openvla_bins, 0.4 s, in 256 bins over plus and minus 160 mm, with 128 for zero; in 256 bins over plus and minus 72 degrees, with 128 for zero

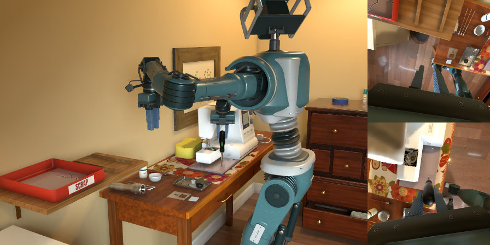R 182 61 1762, 3 89 46, 99 3 -12, 25. L -107 12 1318, 1 98 22, 48 -20 85, 24. Base. Camera 1382, -2 -98 -21

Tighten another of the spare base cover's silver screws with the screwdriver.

127 129 127 126 53 89 1 128 128 128 128 128 128 57 128 128 128
